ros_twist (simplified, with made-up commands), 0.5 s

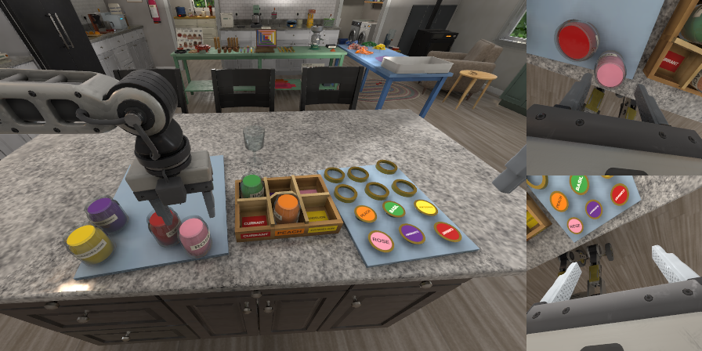R 357 -329 248, 0 0 -100, 0 -100 0, 110. L 330 184 124, 0 0 -100, 36 -93 0, 67. Base. Head 9 42. Camera 123 13 427, 74 12 -67, 16 -99 0

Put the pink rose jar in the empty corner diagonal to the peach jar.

right_twist: {linear: {x: 0.000, y: 0.000, z: 0.000}, angular: {x: 0.00, y: 0.00, z: 0.00}}
right_gripper: {position: 0.110}
left_twist: {linear: {x: -0.005, y: 0.010, z: -0.007}, angular: {x: 0.00, y: -0.01, z: 0.00}}
left_gripper: {position: 0.067}
cmd_vel: {linear: {x: 0.000, y: 0.000}, angular: {z: 0.000}}
head: {pan: 0.00, tilt: 0.00}
